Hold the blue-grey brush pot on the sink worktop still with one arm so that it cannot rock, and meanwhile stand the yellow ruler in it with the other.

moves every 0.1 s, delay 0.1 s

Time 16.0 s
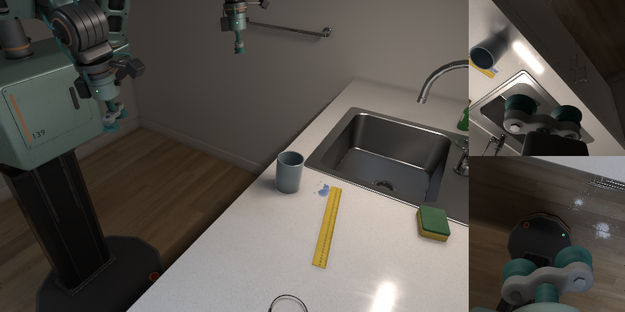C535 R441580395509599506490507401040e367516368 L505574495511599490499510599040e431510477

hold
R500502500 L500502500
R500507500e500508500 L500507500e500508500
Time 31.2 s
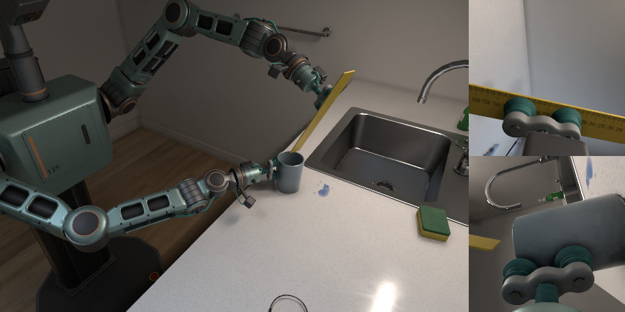C535 R532646440594500535500600500000e412648384 L555581420555541427519409463000e463554506

R505500502
R503501500
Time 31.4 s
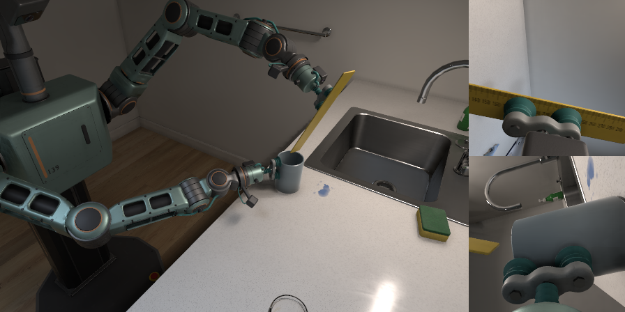C535 R534646441594500535500600500000e413647387 L555581420555541427519409463000e463554505

hold
hold
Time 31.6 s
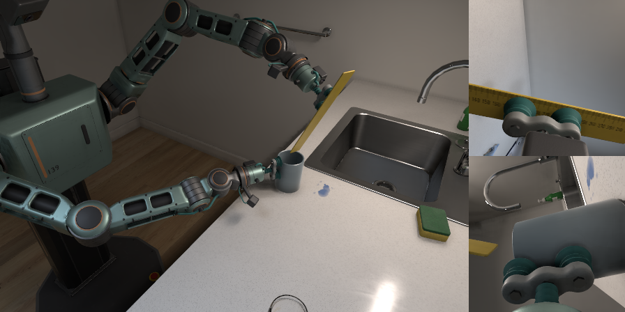C535 R534646440594500535500600500000e414646387 L554581420555541427519409463000e463554506

hold
L499512503
L497524508501499500500
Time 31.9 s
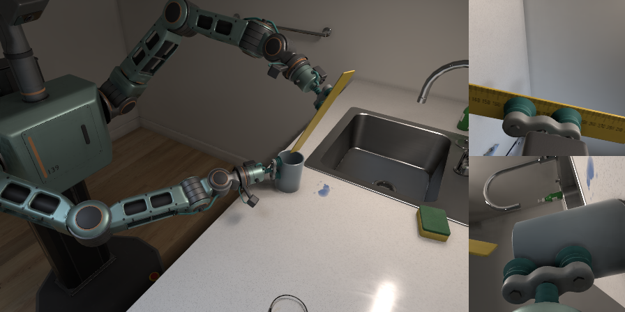C535 R534646440594500535500600500000e414646387 L554581420555541427519409463000e463554506

L496535511
L495541512
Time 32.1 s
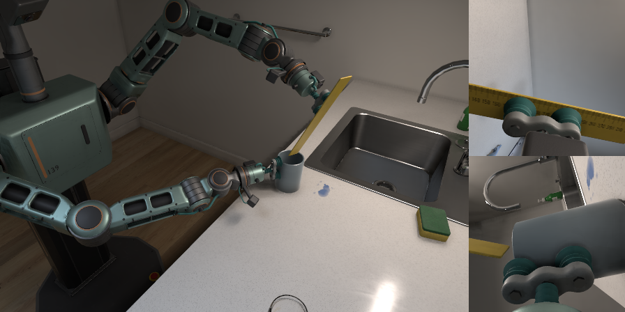C535 R534646440594500535500600500000e414646387 L554586422555541427519409463000e463554507

L494545511
L495545511
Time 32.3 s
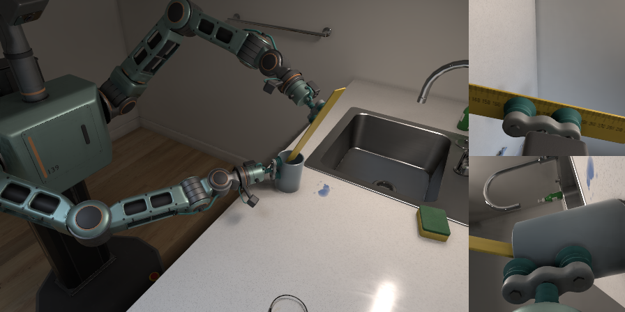C535 R534646440594500535500600500000e414646387 L553594424555541427519409463000e464555510

L496539509
L496531507
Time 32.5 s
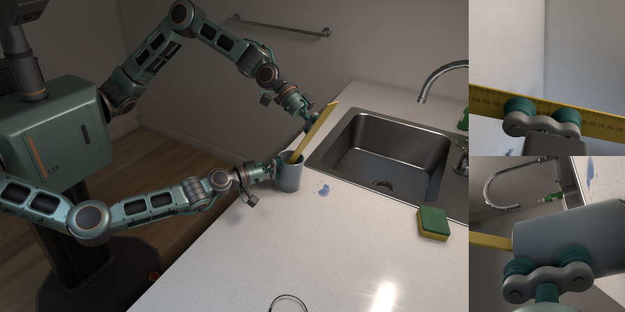C535 R534646440594500535500600500000e414646387 L551604427555541427519409463000e466557513

L497521505
L499514503
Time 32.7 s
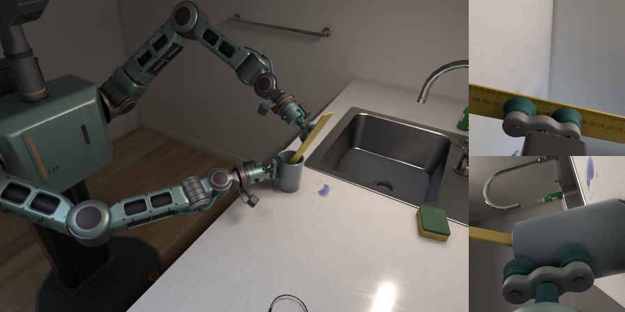C535 R534646440594500535500600500000e414646387 L551611428555541427519409463000e468559514

L500507501
hold
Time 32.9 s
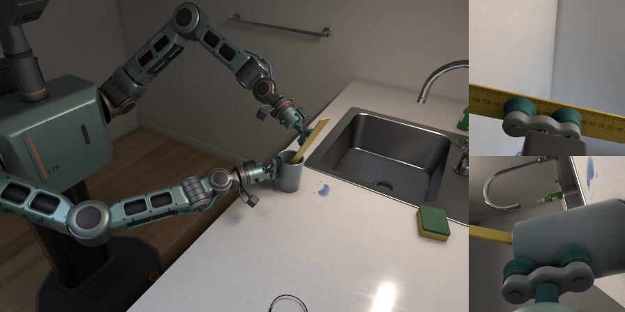C535 R534646440594500535500600500000e414646387 L550614429555541427519409463000e468560515

L500501499
hold
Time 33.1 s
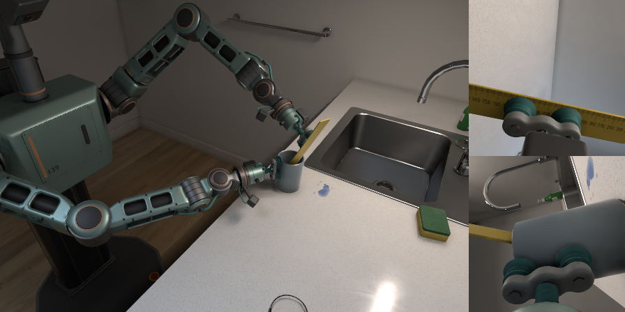C535 R534646440594500535500600500000e414646387 L550614429555542427519409463000e468560515

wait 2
L501500499
hold
L501501499
L501501499
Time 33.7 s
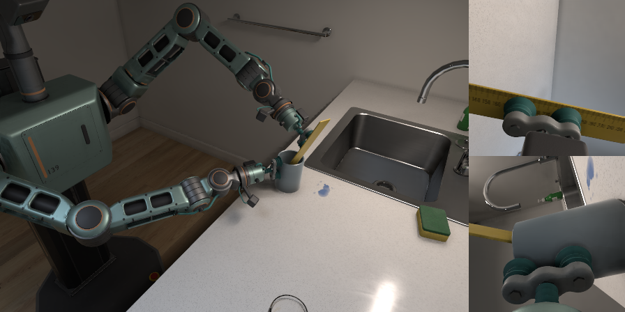C535 R534646440594500535500600500000e414646387 L550614429555542427519409463000e469560515

hold
hold
L501500499500500500530
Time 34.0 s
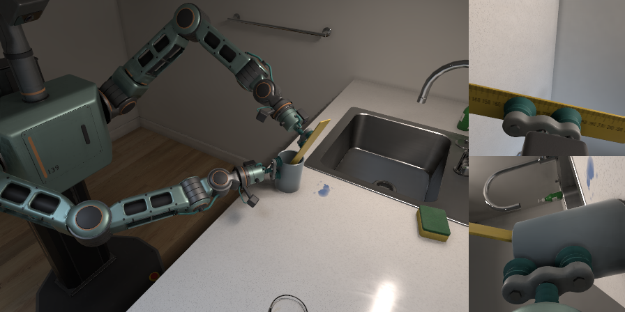C535 R534646440594500535500600500000e414646387 L550615429555542427519409463000e469560515

hold
hold
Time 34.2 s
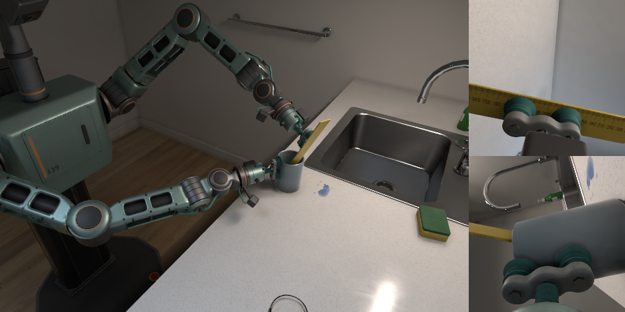C535 R534646440594500535500600500000e414646387 L550614429554542427519409463000e469560515

hold
hold
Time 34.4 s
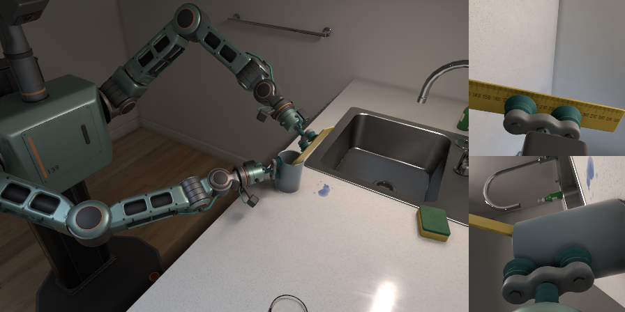C535 R534646440594500535500600500000e414646387 L550615429554542427519409463040e469560515

R500501500
L497498505
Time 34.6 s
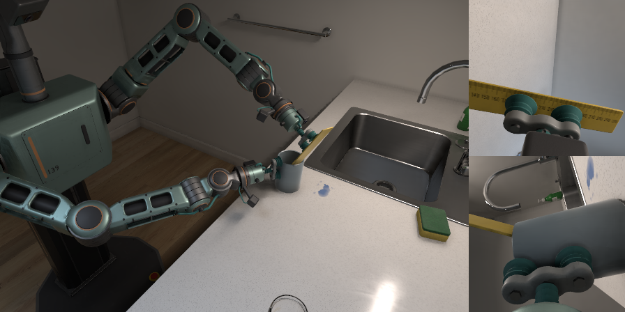C535 R534646440594500535500600500000e414646387 L550614429555542427519409463040e469560514

L490493512
L483486521502500502500
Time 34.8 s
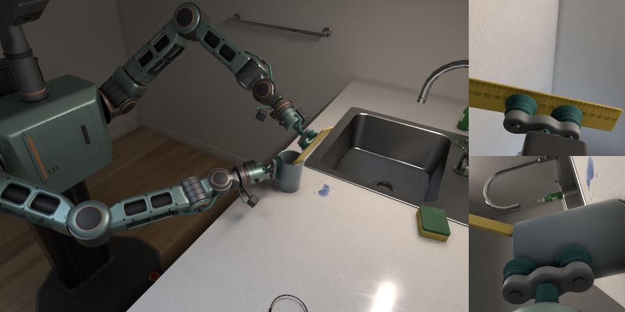C535 R534646440594500535500600500000e414646387 L549614430555542427519409463040e468560515

L478480529506500505500
L476477532510500508500
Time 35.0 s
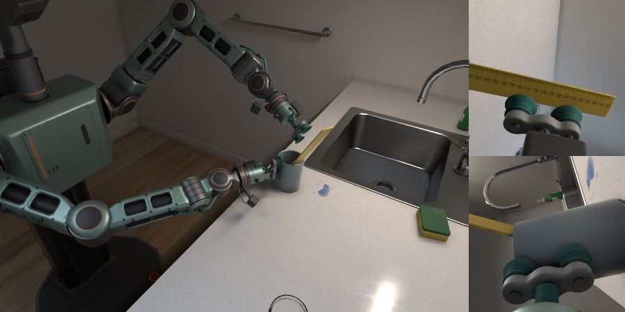C535 R534646440594500535500600500000e414646387 L545610436554544428521410461040e465557520

L477475530512500510500
R500501500500500500530 L482476524513500510500
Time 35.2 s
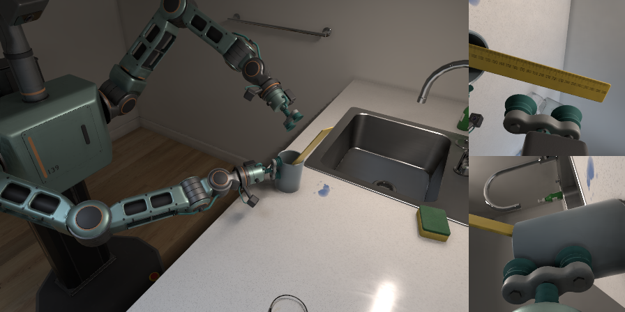C535 R534646440594500535500600500000e414646387 L541607441552550431524414456040e458552524

L488481516511500509500
R495500497 L494488509508500506500
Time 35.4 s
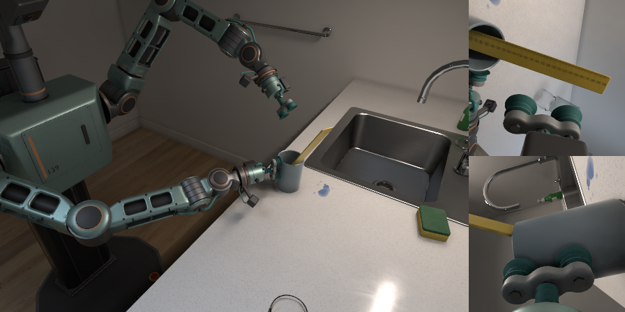C535 R534646440594501535500600500000e414646387 L537601447548560436530420448040e452547526

R486499494 L498494504
R475495490499500503500
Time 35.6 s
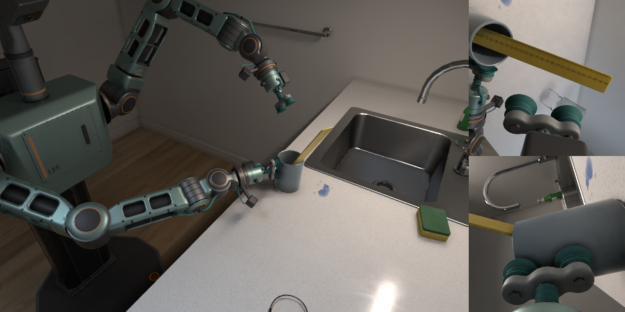C535 R532646440594501535500600500040e413647386 L536598449545566440534425443040e449545525

R467490488497500508500
R466482487496500512500e488498467
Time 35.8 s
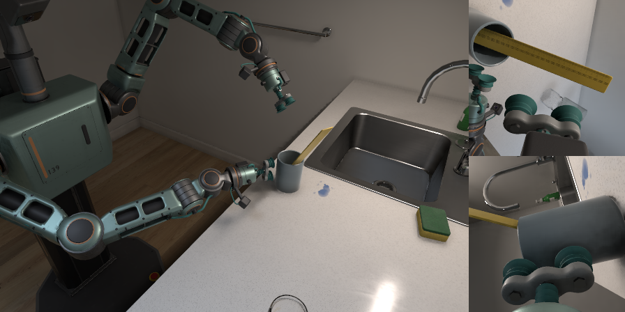C535 R526645438594504535496600499040e411648380 L536598449545566440534425443040e449545525

R469475489495500514500e493498481
R476472491494500514500e499491491
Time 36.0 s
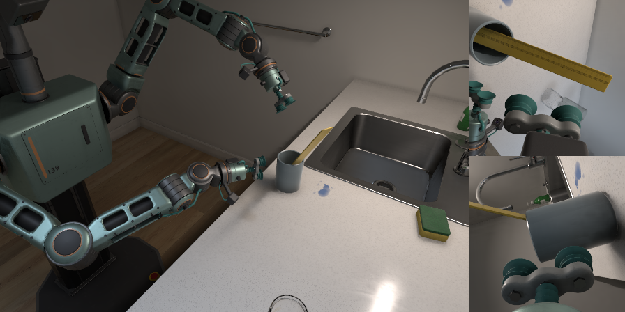C535 R519641435593514534487599496040e408648372 L535598449545566440534425443040e449545524

R485473494495500512500e505481497
R492480496497500508500e506481500
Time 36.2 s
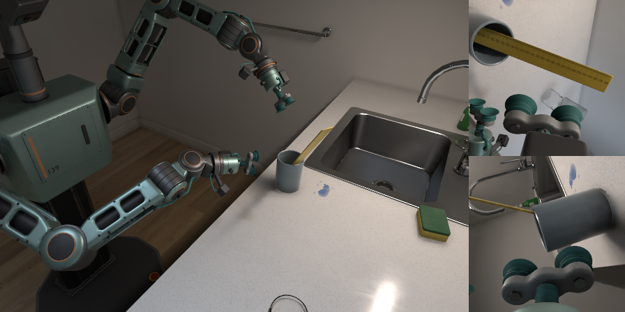C535 R514635433591524533477597492040e407647370 L535598449545566440534425443040e449545524

R496490498e504490501
hold
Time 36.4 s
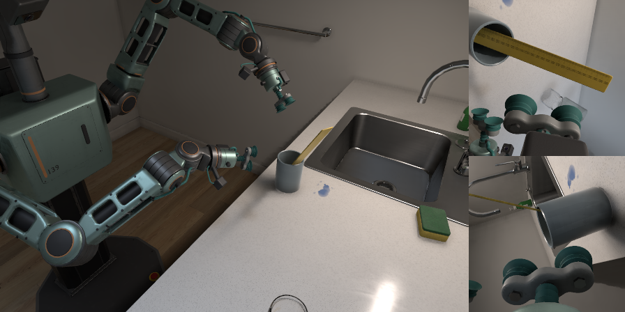C535 R513632433590528533473596490040e409643370 L535598449545566440534425443040e449544524

hold
hold
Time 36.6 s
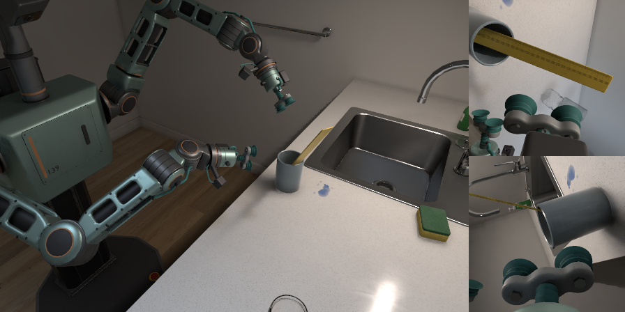C535 R513631433590529533473596490040e409642370 L535598449545566440534425443040e449545524

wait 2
L499500501
hold
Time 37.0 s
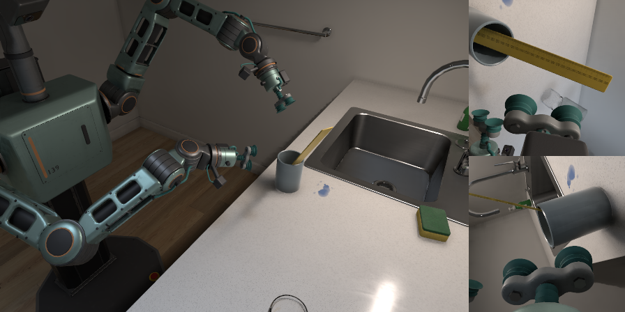C535 R513631433590529533473596490040e409642370 L535598449545566440534425443040e449545524

hold
hold
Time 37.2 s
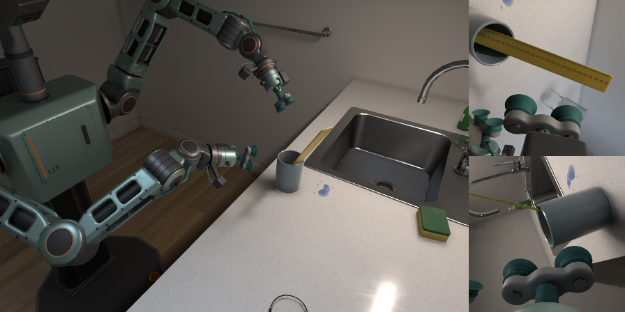C535 R513631433590529533473596490040e409642370 L535598449545566440534425443040e449544525

hold
hold
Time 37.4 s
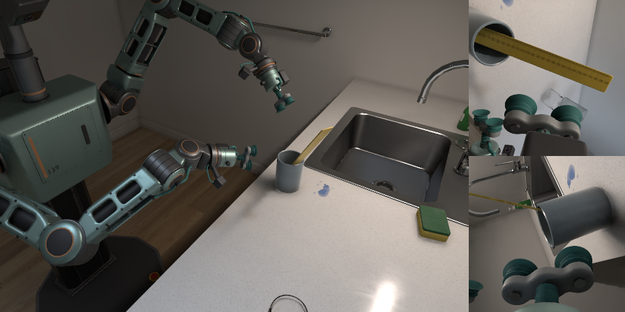C535 R513631433590529533473596490040e409642370 L535598449545566440534425443040e449545525

hold
hold
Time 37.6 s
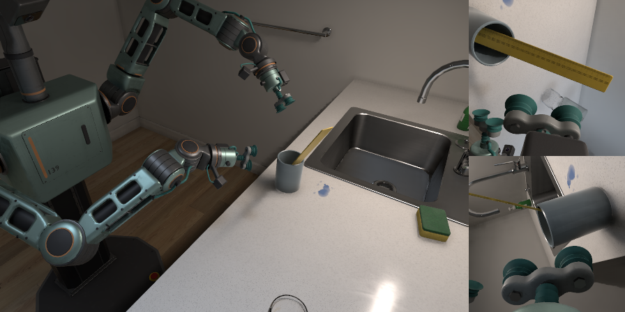C535 R513631433590529533473596490040e409642370 L535598449545566440534425443040e449545525

hold
hold
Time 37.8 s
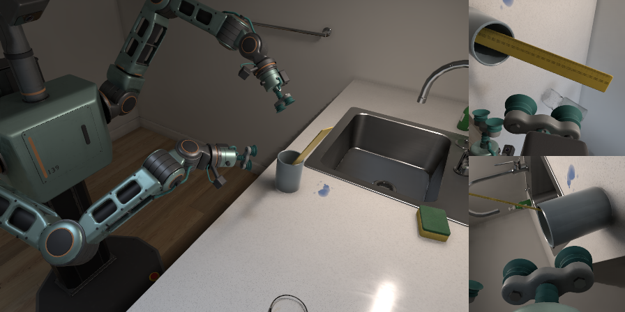C535 R513631433590529533473596490040e409642370 L535598449545566440534425443040e449545525

done
